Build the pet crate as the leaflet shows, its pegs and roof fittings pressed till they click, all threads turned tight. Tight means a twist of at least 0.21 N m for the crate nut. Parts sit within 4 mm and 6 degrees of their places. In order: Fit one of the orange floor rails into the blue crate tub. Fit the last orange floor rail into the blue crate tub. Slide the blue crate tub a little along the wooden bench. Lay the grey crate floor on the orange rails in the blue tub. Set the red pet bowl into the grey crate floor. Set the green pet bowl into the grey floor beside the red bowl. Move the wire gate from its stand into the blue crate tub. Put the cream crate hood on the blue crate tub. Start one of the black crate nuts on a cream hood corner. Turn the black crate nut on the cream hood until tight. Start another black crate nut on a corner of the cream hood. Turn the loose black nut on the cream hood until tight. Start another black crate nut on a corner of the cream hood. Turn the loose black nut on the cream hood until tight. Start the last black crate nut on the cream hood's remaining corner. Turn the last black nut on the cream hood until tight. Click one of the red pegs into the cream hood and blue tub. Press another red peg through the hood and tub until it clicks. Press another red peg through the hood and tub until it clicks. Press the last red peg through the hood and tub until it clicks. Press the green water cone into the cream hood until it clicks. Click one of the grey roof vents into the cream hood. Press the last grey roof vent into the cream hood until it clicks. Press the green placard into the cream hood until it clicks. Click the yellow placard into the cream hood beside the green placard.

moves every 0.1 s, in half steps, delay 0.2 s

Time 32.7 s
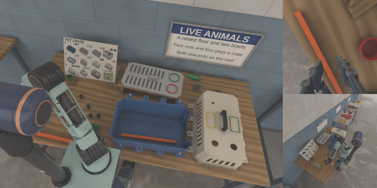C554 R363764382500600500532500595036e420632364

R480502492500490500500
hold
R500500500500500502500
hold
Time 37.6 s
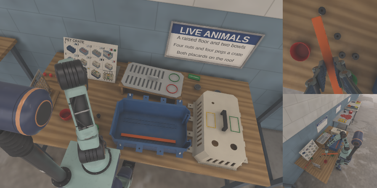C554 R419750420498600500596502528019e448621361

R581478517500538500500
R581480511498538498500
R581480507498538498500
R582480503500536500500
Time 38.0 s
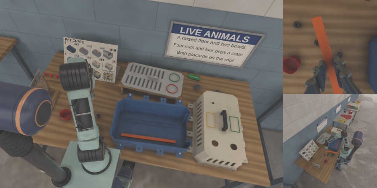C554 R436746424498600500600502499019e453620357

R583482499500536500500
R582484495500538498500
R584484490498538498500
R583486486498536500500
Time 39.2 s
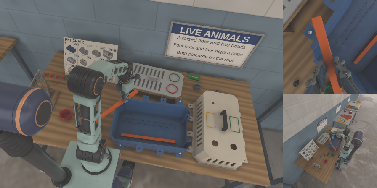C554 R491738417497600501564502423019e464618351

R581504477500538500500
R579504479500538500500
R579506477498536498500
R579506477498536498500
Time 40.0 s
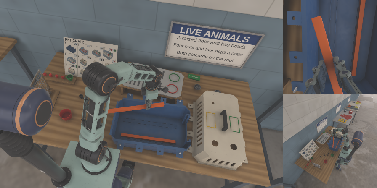C554 R527741407497600501512501401019e475622358

R560506483500528498500
R544502488500520498500
R529502493500512500500
R512500498
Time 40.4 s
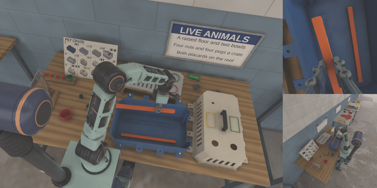C554 R541742403497600500490500401019e481625362

R502500500500502500500
hold
hold
R510518500
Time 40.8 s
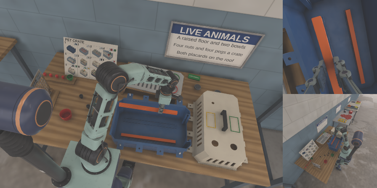C554 R542743403498600500487500401019e481626363

R522536500502498498500
R531556502501498496500
R529566503501500496500
R519574503502500498500
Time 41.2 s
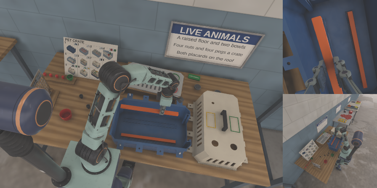C554 R546750403499600501488500401019e485629367

R504578501502500502500
R496580501501500504500
R498578500
R498574502502500502500
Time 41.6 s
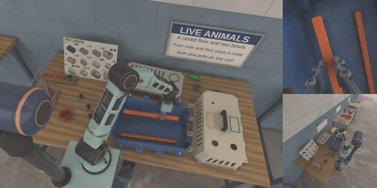C554 R548767403498600501488501401019e493637373

R498568500503500504500
R498554500
R498538500
R498528500
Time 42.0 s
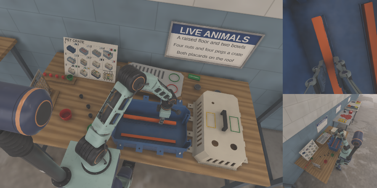C554 R548782403497600502488501401019e500644378

R500522500
R508514500
R510506498
R508508499498500500500
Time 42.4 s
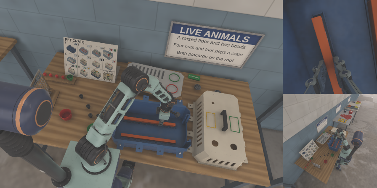C554 R549787404498600502488502401019e502647379

R500510498498500500500
R496512499500500500500
R496514499500500500500
hold
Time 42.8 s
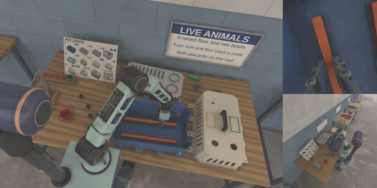C554 R550787404500600502488502401019e502647380

hold
R492502500498500502500
R490490500499500504500
R490478500499500506500
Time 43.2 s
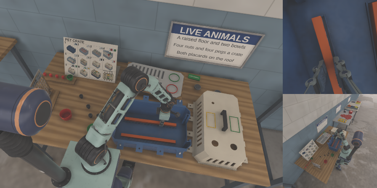C554 R549787403500600502488502401019e501647380

R494474499500500508500
R496484501
R498494500
hold
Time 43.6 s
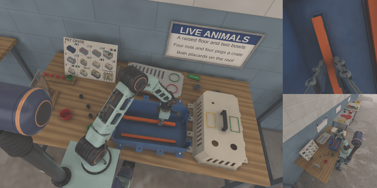C554 R548783404496600501488501401019e501645378

hold
R500508498
R498516498502500500500
R498518498
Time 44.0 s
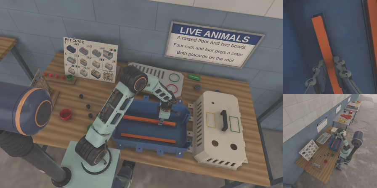C554 R548784403496600501488501401019e501645379

R500516500
R506510501
R512506500500500498500
R508504499499500496500
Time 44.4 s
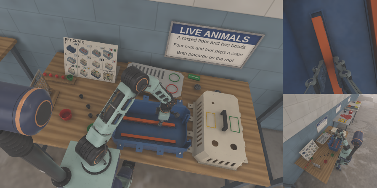C554 R548787403496600502488501401019e502647379

R500506500499500494500
R498508500499500494500
R498508500499500496500
hold
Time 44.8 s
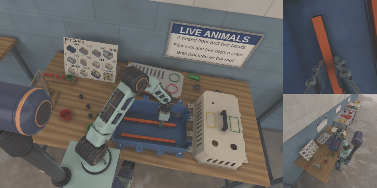C554 R549788403499600501488501401019e502648380

hold
R498494500500500500500
R496480499500500502500
R496478499501500506500
R498490500
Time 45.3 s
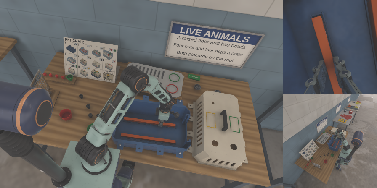C554 R548787403499600501488501401019e501646379

R500506502
R500514500
R506512499
R512506498
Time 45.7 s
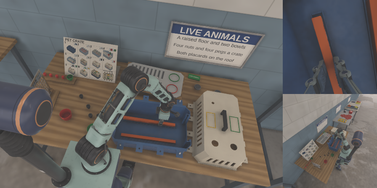C554 R548787403497600502487501401019e502647379

R508504499500500498500
R500506500499500494500
R496508503499500494500
R498508500
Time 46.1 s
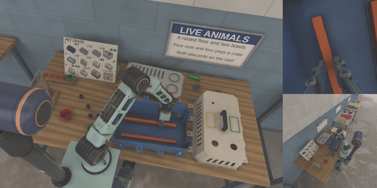C554 R549788403499600501487501401019e502648380

R500506500500500500500
hold
hold
R500506500500500500517
hold
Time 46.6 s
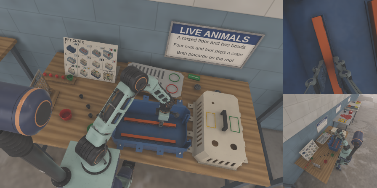C554 R549789403501600501487501401019e501648381

hold
hold
hold
hold
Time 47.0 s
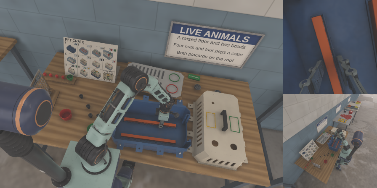C554 R549789403501600501488501401035e501648381

hold
hold
R498478500
R491456498
R462446495
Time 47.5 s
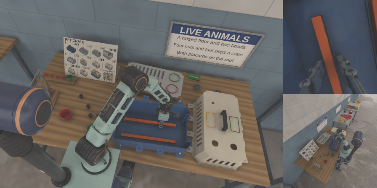C554 R549788403501600501487501401036e501647380

R431452493500500500500
R411462492
R400468490
R396470489
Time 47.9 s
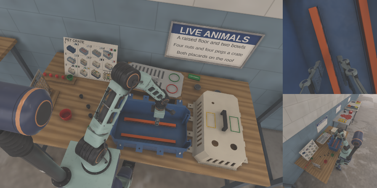C554 R536777402501600501488501401036e489636376

R396472489
R398474489
R399472491
R398472489
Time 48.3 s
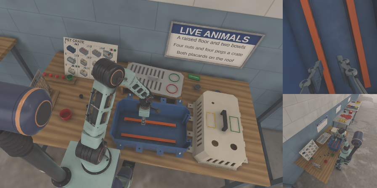C554 R513771399502600501488502401036e474627369

R396472489
R405474491
R417478493
R438486495
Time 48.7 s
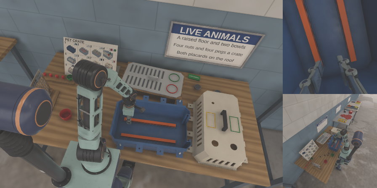C554 R490764397502600501488501401036e461620358

R453492501
R462496503
R464500505500500502500
R467500506
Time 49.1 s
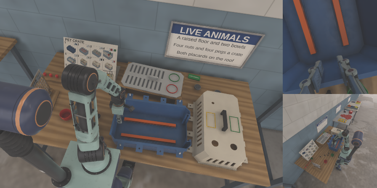C554 R479762396501600501488501401036e457618353

R467500506
R461500507
R457500508
R456500506
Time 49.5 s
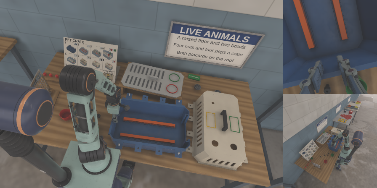C554 R473762398501600501487501401036e455618352

R458500506
R472496503
R482494503
R490494502
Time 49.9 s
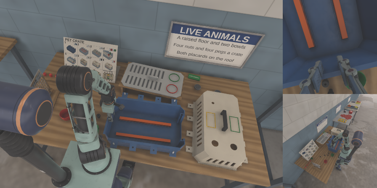C554 R466762398501600501487501401036e453618352

hold
hold
R498474502
R498452502
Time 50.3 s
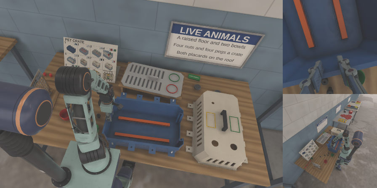C554 R465761399501600501487501401036e453618351

R501442504502496500500
R508446509500492500500
R521452527500482500500
R536458548500474498505
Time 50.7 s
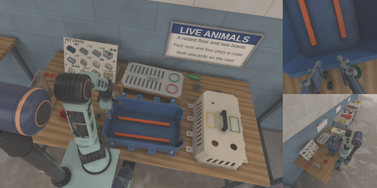C554 R465750400501600502490502400036e456615340

R548464562500468498500
R556470569502464500514
R558478571502464500500
R560482572502464498512
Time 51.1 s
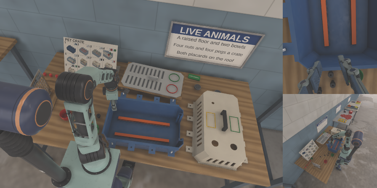C554 R475742412500600502514502401047e456616345

R560486572502464498500
R560488572504464497512
R563492574504464497500
R563492574504464497513
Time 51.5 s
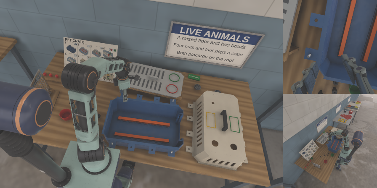C554 R488738428501600504540503409065e458620359

R562494572504464497500
R562494570504464497513
R562494570501466496500
R562494572503464495510
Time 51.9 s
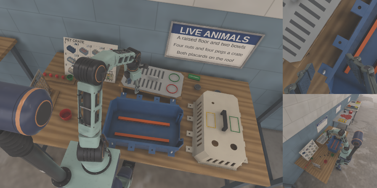C554 R502737444501600505564504423084e464627372

R562496572504464497500
R564496571504466497500
R564498571503466495500
R564500567503466495500
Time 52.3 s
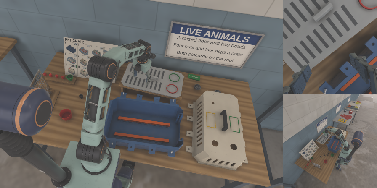C554 R516736460501600507582503443094e473637384

R563500565504466497500
R561500564504468497500
R550500552503474495500
R535500536503482495500
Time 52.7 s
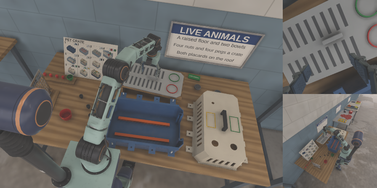C554 R530736475501600508594502467094e485653394

R518498519502490498500
hold
hold
hold
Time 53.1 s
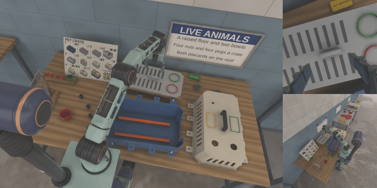C554 R535736480502600509597501476094e489660398

hold
hold
R500520502
R503542506
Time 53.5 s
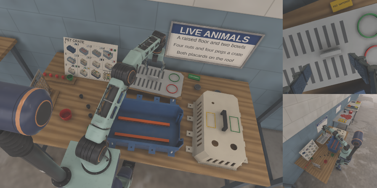C554 R535736480502600509597500476094e489660398

R503562507500500502500
R505568507
R503564506
R501554506
